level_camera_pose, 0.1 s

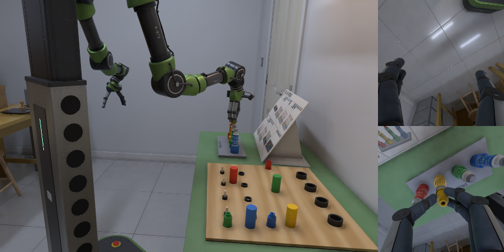R 224 297 1246, -4 100 -4, -46 -5 -89, 11, tips 0 -14 144, 12 14 146, -12 14 146. L -491 335 1744, 0 100 0, -70 0 -71, 126, tips 0 75 145, 12 -74 147, -12 -74 147. Base. Camera 433, 1 26 97, 100 -2 0
R556574562496600496454495411011t500500500i500500500m500500500 L377584686500600500430500429126t500500500i500500500m500500500 B500500500

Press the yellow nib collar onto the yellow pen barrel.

R556577562496600496454495411000t500515494i500486494m500485494
